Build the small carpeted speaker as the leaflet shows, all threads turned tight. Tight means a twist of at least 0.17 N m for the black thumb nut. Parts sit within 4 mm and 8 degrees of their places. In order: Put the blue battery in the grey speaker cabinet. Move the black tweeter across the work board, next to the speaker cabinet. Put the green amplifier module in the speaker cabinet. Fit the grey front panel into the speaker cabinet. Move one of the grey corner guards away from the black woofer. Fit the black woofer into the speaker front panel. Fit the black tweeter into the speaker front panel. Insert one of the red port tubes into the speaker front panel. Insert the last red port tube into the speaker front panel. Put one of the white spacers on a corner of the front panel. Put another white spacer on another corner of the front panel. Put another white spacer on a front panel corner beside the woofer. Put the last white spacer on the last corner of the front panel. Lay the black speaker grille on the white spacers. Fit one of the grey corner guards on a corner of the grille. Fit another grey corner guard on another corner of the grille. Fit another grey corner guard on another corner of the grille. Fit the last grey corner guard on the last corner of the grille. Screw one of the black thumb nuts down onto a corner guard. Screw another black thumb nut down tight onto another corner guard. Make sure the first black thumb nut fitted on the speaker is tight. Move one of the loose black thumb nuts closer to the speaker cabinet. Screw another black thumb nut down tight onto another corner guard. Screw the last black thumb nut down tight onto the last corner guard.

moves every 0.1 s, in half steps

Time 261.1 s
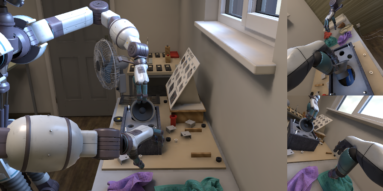C522 R500641456532588534560453565081t521507653i534609655m509608655e370573376 L491632564502600495475505597006t521454653i534429655m510427655e429536677

L493514521478500497500m499504498
L493516521479500495500
L493516521479502495500
L493516521479502495500
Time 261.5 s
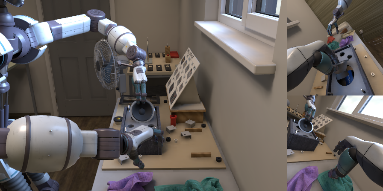C522 R500641456532588534560453565081t521507653i534609655m509608655e370573376 L490635568505598480476521595006t521454653i534429655m509426655e421549687

L495516521478500497500
L495518521478500497500
L495518519479500495500
L495518519479500495500
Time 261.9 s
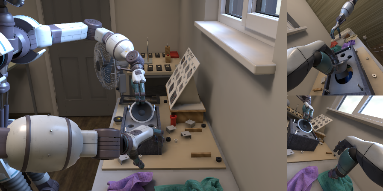C522 R500641456532588534560453565081t521507653i534609655m509608655e370573376 L490638572509593465477536590006t521454653i534429655m509426655e412563695

L496520517479500495500
L496522517479502495500
L496522517479502495500
L496522517479500495500
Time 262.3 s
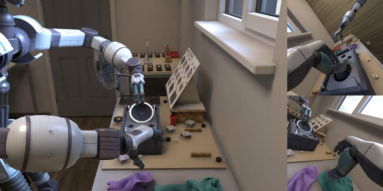C522 R500641456532588534560453565081t521507653i534609655m509608655e370573376 L489642576512586451479551584006t521454653i534428656m509426655e404577699

L496522516481500495500
L497520514481500495500i498508498
L497518512483500496500
L498514508490500498500
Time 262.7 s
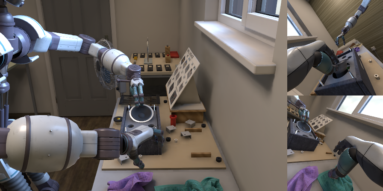C522 R500641456532588534560453565081t521507653i534609655m509608655e370573376 L488646578515578440481562576006t521454653i533428656m509427655e397588700

L500506502496500499500
hold
L498502500
hold
hold
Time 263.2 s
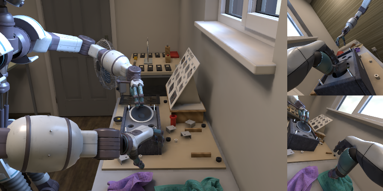C522 R500641456532588534560453565081t521507653i534609655m509608655e370573376 L488647579515578439481563575006t521454653i533428656m509427655e397590700

hold
hold
L500504502
L500508506
L500512506502498500500
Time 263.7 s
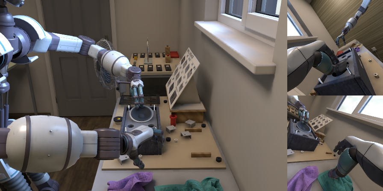C522 R500641456532588534560453565081t521507653i534609655m509608655e370573376 L488648579515578439481563575006t521454653i533428656m509427655e396590700

L500512506504498499500
L499508506504500499500
L499504504
L500502502
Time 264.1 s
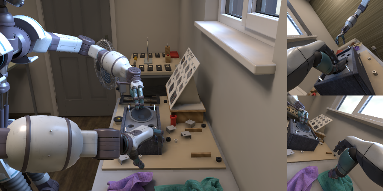C522 R500641456532588534560453565081t521507653i534609655m509608655e370573376 L488650580515579440481562576007t522454653i533427656m509427655e396591700

hold
hold
L500502498504500501500t500488496i499506498m500503499
L501502496508500502500t500496499i500502499m500501500
L500504494512500503500t500501500i500499500m500499500
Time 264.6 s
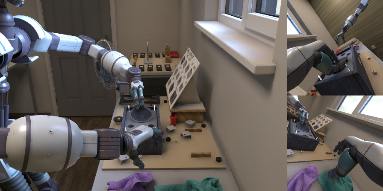C522 R500641456532588534560453565081t521507653i534609655m509608655e370573376 L488650580515580442480560577008t521455653i533427656m509427655e397590700

L500504492514500503500
L500504492514500503500i500499500m500498500
L501502494512502503500t501498499i500498500
L499502498512502503500t501499499i500496500m500497500
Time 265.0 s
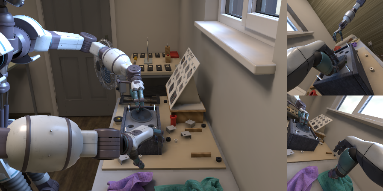C522 R500641456532588534560453565081t521507653i534609655m509608655e370573376 L489652579513585449479553582014t521460654i533426656m509425655e400585699

L500500502514500503500t501503499i500493500m500494500
L499498506514500503500t501504499i500494499m500495500
L498498510512500503500t500504499i500497499m500498500
L497498512508500502500i500500499
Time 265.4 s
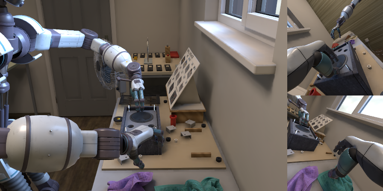C522 R500641456532588534560453565081t521507653i534609655m509608655e370573376 L488652580511589456478545586024t522464653i533420655m509420655e403579699

L497496512t500499500
L497486512t500500501
L498476510498500500500
L498464508494500499500
